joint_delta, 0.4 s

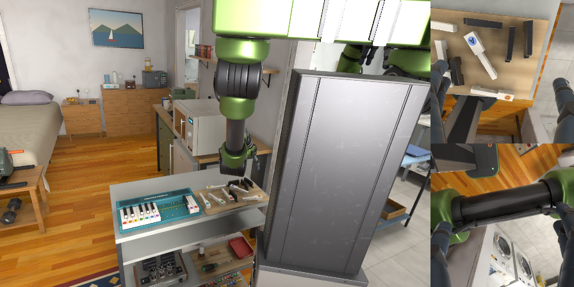R joints -5 77 129 -4 114 2, 270 -196 1613, 0 0 -100, 100 0 0, 126, tips 0 -75 146, 12 74 147, -12 74 147. L joints -1 19 77 34 -74 121, 621 149 987, 0 0 -100, 54 -84 0, 126, tips 0 75 145, 12 -74 147, -12 -74 147. Torso joints 815. Base. Camera -614 195 1641, 92 11 -38, 14 -99 6

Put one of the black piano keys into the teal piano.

R504498499503502498500 L499501499500502500500 B504498494
